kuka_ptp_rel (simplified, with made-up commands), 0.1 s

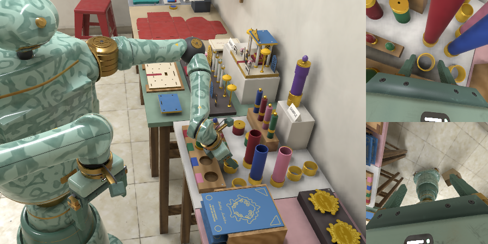R joints 122 29 -101 107 -102 103 -137, 434 -96 284, 0 0 -100, 0 -100 0, 110. L joints 89 67 -114 113 65 -93 -30, 458 446 50, 32 51 -80, 85 -53 1, 56. Torso joints 316. Base. Camera 885 -413 941, -47 63 -61, 78 62 4

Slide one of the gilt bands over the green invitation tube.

L: PTP_REL {A1 -0.92, A2 -0.64, A3 -0.16, A4 -0.91, A5 -0.94, A6 0.86, A7 0.31}
